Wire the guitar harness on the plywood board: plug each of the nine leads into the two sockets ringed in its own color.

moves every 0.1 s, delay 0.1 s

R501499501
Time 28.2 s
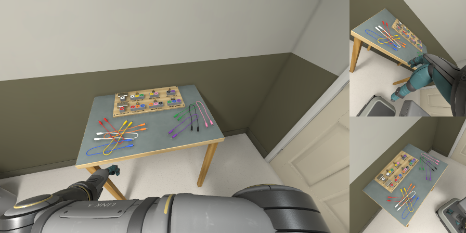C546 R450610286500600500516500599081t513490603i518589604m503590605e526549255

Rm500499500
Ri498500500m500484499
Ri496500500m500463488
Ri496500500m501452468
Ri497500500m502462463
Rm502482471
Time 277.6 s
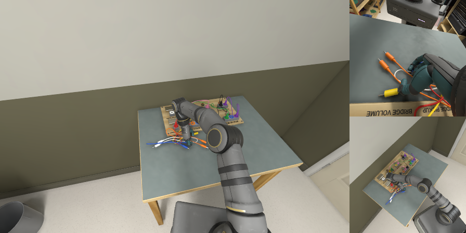C546 R524662366547587516476530408016t514519590i514560591m506536562e537592316

R498481498499500501500
R486484495494499506500
R472490492488498513500
R462495490485497518500
R461497489484498520500
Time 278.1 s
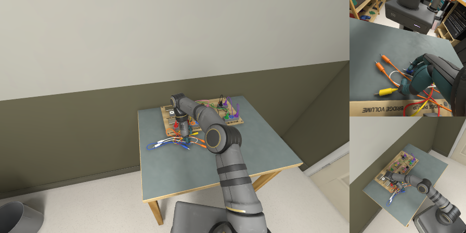C546 R519656365541590511475523406016t514519590i514560591m505536563e535592316

R469498491487498516500
R479499494490499511500
R489500496
R496500498
R500499499499500501500
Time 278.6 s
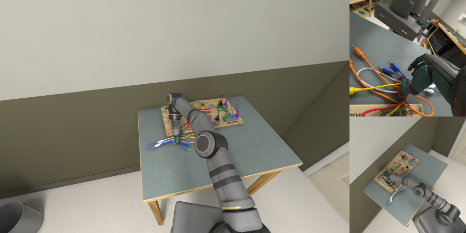C546 R506655361521598495475500403016t514519590i514560591m505536563e529603317

R501499500
hold
hold
R506500500501499499500
R512500500503498498500
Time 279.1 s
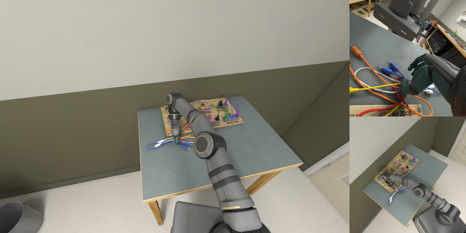C546 R505655361520598494475499403016t514519590i514560591m505536563e529604318

R520501500508495494500
R526502499512491490500
R528504498516488486500
R528506498517487484500
R525510499515488486500
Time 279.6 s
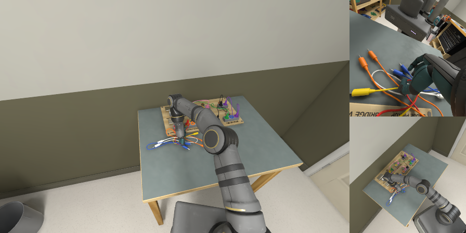C546 R512656361528596506483511402016t514519590i514560591m505536563e535591316

R521512499512491490500
R515513500507495494500
R509511501
R503507509
R500503518
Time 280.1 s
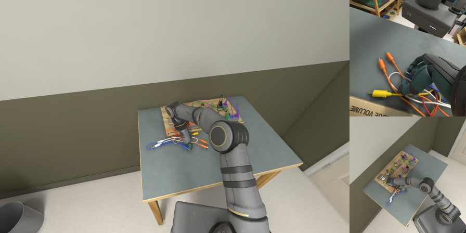C546 R522661361542586528500531405016t514519590i514560591m505536563e537583312

R498501523
R497500521
R498496513m500500499
R499492506
R500486501
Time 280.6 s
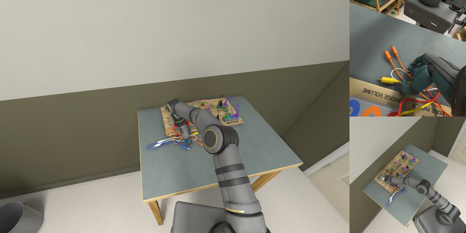C546 R522662369542586528500530405016t514519590i514560591m505536563e534592316

R498482497499500501500
R487485491493499505500
R475490485485498510500
R466495482480498514500
R465497481479498515500
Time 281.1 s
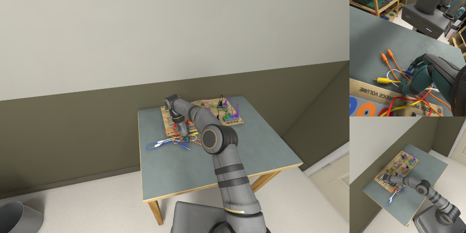C546 R519656368539589524500526403016t514519590i514560591m505536562e532591315

R472499483482499512500e478525502
R480499488488499508500e477516498
R489498495494499504500e483509496
Re491504497
hold
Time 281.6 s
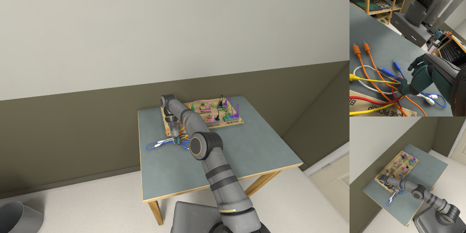C546 R505656360522598501500501400016t514519590i514560591m505536562e524600316

hold
hold
R506501501500499501500t500502500i500497500
R512504503500498501500i500498500
R521509505500494500500
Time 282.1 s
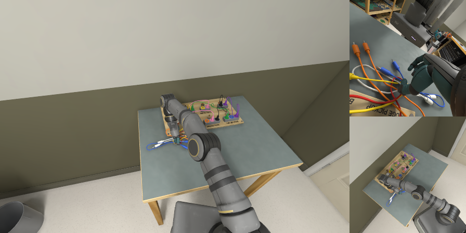C546 R505656360521598500501500400016t514520590i514560591m505536562e523601316

R526514507500490500500t500502500i500498500
R525517506500490500500t501505499i501496499m500500498
R519517504500493500500t500499500i500499500m500500501
R511514503t500499500m500500501
R506511501
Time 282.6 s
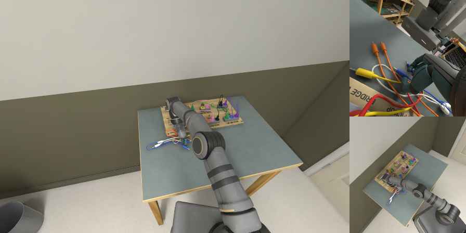C546 R514662363520598502512499401009t514524590i515555591m505536561e527600317

R503506498
R502502494
hold
Rt500501501
R501501498
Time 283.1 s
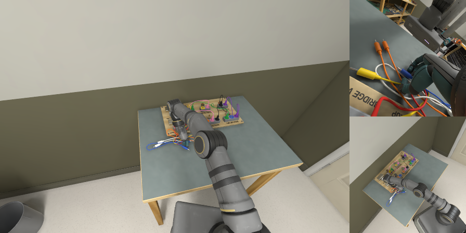C546 R515664362520598503513500401012t514521590i514556591m505536562e528599317

hold
hold
hold
Rt500501500i500497500
Ri501495501
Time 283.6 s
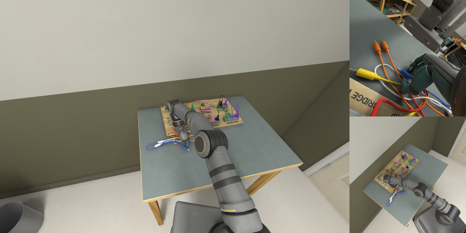C546 R515664362520598503513500401012t514521591i514556591m505536562e528598316

hold
Ri501495500
Ri501494500
hold
Ri500495500
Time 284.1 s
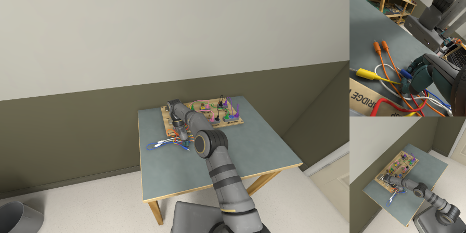C546 R515664362520598503513500401009t515522591i516550592m505536562e528598316

Ri500494499
hold
Rt500502499i500499499
Rt500507498i501496497m500500498
Rt501511496i502492494m500500497
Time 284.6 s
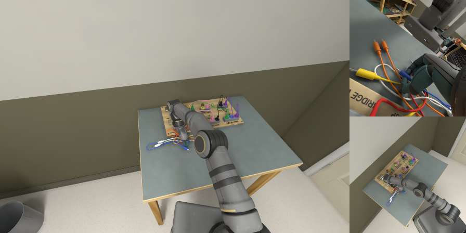C546 R515664362520598503513500401006t515522591i516544592m505536562e528598316

Rt501512496i502490494
Rm500500497
R501500499i502489494m500500497
R501498499t500511495
R501494499t501511495m500500497
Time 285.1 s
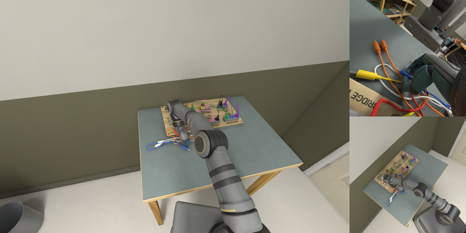C546 R515664362520598503513500401002t515526590i516544592m505536558e528598316

R501489499
R501487500t501511495i502488492m500500497
R501490500
hold
Rm500501499
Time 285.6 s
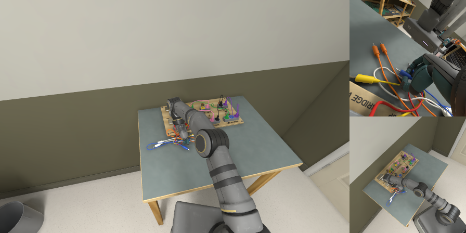C546 R515661361521598502513500401002t514526590i516544592m506536554e528596316

hold
hold
hold
R502499497t501510496i502489493m500501499
R505499492t501508497i502490495
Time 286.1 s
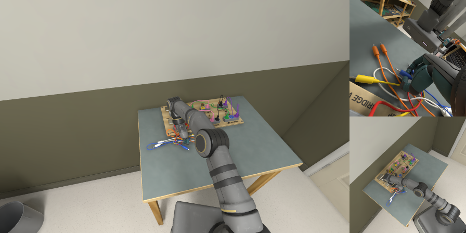C546 R515660361521598502513500401002t514526590i516544592m506537553e528596316

R510499482499499498500t501507497i501492495
R515500472499498495500t501506498i501492496
R518501465499496493500t501505498i500493496
R519501463500493491500
R518502466502491492500t502504498
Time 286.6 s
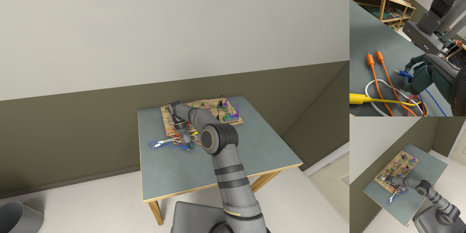C546 R520660353525597502515498401003t513526591i518545593m505538553e532585313

R515503470503490493500i502494496m500499501
R513505475502492496500
R510507481502494497500t501504498m500499502
R507508488
R504507493501498498500i499494497
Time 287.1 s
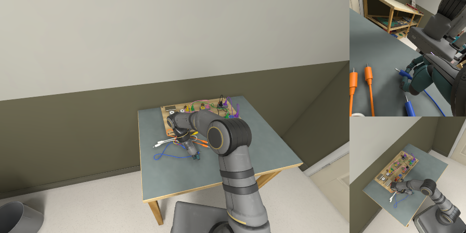C546 R526662341533594509527500404003t515526591i518545593m506537554e533574306

R502506497502500493500
R501505499504500487500m500500501
R500503500505500483500
R500503500506500481500
R500503500506500480500
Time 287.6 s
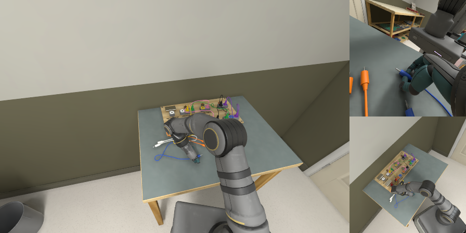C546 R527664339543589513529500404003t515526591i516545592m506537555e530575307

R501502500506500480500
R501502501506500480500
R501502501506500481500
R501502501505500487500
R501501501503500493500
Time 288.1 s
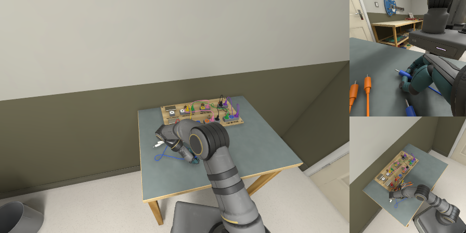C546 R528664339569569520529499404003t515526591i516545592m506537555e521582308

hold
hold
hold
R502498500t500506497i502492495
R502495500t500510496i503489493
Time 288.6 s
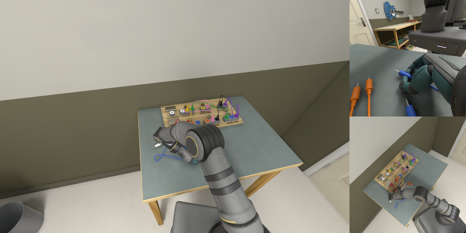C546 R528664339573564522529500404003t515526591i516545593m506537555e519583308

R502490500t500512495i503487492m500500499
R501486500m500501498
R501481500i503488492
R501479500
R501484500
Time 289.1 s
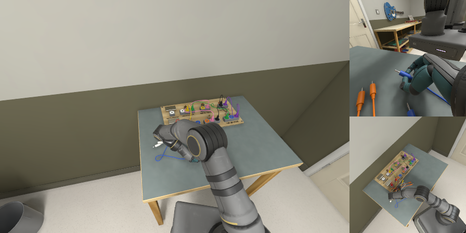C546 R528659339573564522529500404003t514526591i516544592m506538554e520580307

hold
hold
hold
hold
R501504500
R501508500
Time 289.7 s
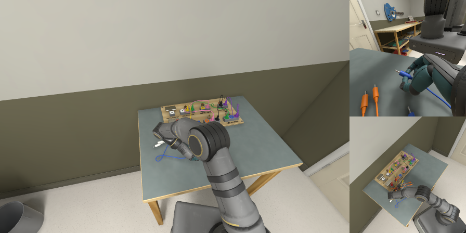C546 R528655339573564522529500404003t514526591i516544592m506538553e521578305

R501515500
R501519500
R501518500
R501513500
R501507500
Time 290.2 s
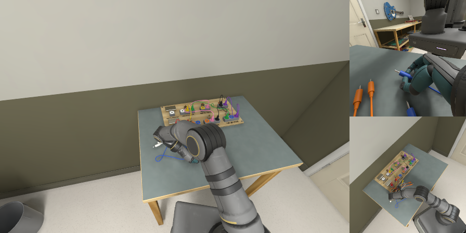C546 R528662339574564522529500404003t514526591i516544592m506538553e520582307

hold
hold
hold
Rt501509496i502491494
Rt501503499i501497498
Rt500499500i500501500
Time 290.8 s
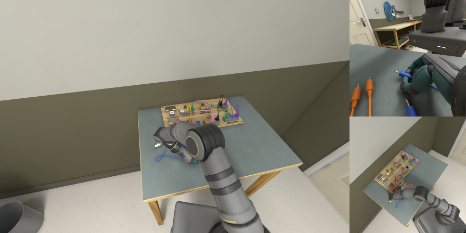C546 R528663339573564522529500404003t514526591i516544592m506538553e520583308

Rt500498500
Rt500498500i500501500
Rt500497500i500502500
Rt499495499i499507499m500500501
Rt499490500i498514498m500499504
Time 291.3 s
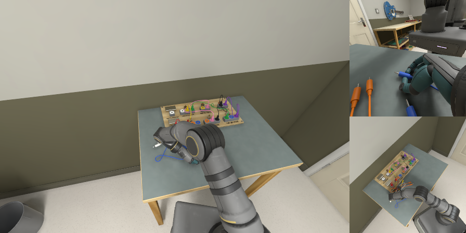C546 R528663339573564522529500404007t514523591i516547593m506538553e520583308

Rt499494500i498512499m500498506
Rt500498500i499507500m500499506
R500499500t501501500i500502500m500500505
R498493500
R495486498t501502500m500500502
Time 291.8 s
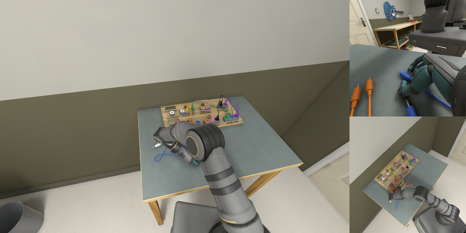C546 R528663339573564522529500404019t513517591i514559592m506537560e520583308

R485480495t500503500
R475479492t500502500
R473484492
R480490493
R489495496
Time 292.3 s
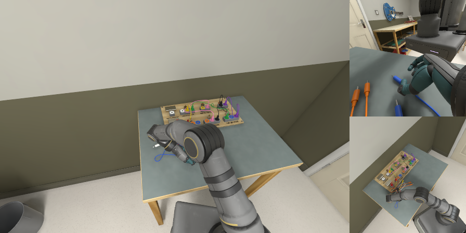C546 R521656337573564522529500404016t514519591i514559592m506537562e518580305

hold
hold
hold
R501493500
R500484500499500502500
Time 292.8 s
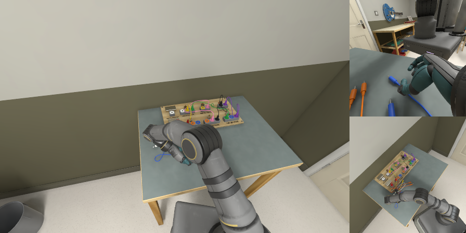C546 R518655336573564522529500404016t514519591i514559592m506537562e517580305

R497468499499500504500
R495458498498501506500
R492462496498501507500
R490476495497501508500
R493494497498501506500
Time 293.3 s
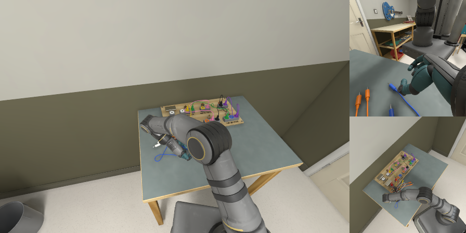C546 R515643335569569520528500404016t514519591i514559592m506537562e519573301

R499505499
R502507500
hold
hold
R501500500
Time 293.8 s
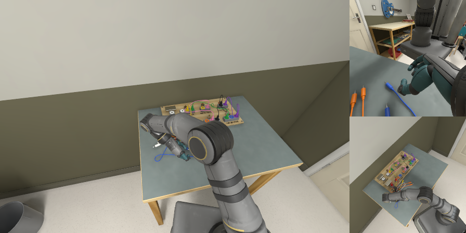C546 R514643334566573519527500404016t514519591i514559592m506537562e520572301

hold
R502501501t500502500i500497500
R505505502500501501500t500501499i500498499
R509512503500503501500t500505498i500495498m500500498
R517522506500510500500t500500499i500499500m500500501
R523531509500516500500t500503499i500496499m500500499
R526535511500521500500t500500501i500501501m500500501
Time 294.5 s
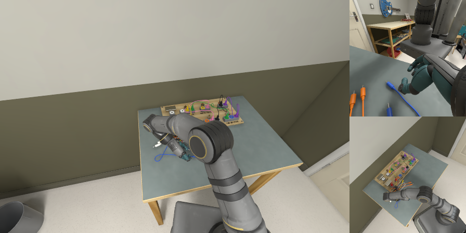C546 R515645335566573517525500403012t514522590i514556590m506537561e521574303

R525535511500520500500t500502500i500497499
R521530509500515500500t500499501i499502501
R517526506i500502501
R511518503
R506512501
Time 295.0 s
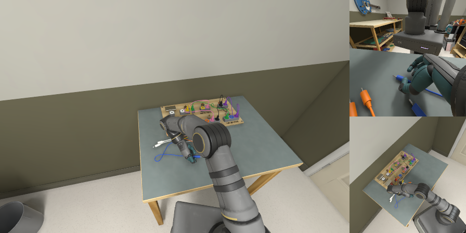C546 R526661339568573498498500400011t514523590i514556591m506536562e525584311

R502506501
hold
hold
hold
Rt500504500i500495500
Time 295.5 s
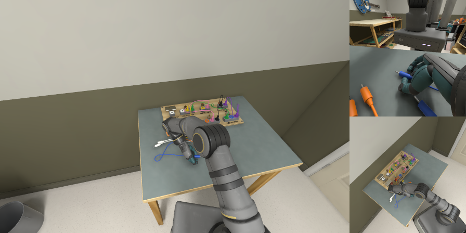C546 R527664339568573498498500400012t514522590i515557592m506536562e525586312

hold
hold
Rt500503500i500495500
hold
Ri501495500
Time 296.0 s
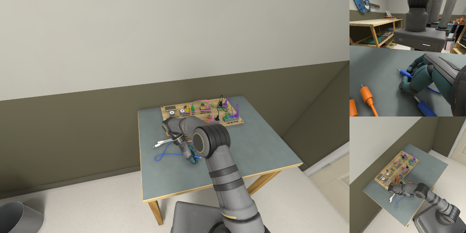C546 R527664339568573498498500400005t515526590i515552591m506536562e525586312

Rt499497500i500496500
Rt499499500i500499500
Rt500504498i501496498m500500499
Rt501509496i502493496m500500497
Rt501510495i502492495
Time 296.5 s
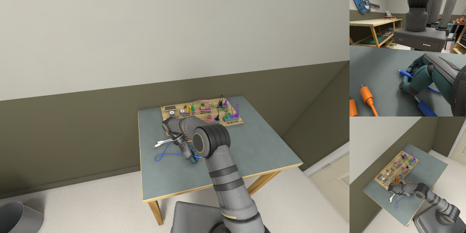C546 R527664339568573498498500400004t515526590i516548591m506537562e525586312

Rt500511496i501491496m500500497
R501498500t500507498i500494497m500500497
R501496500
R501492501t501507497i501493496m500500497
R501487500t501504499i501496498
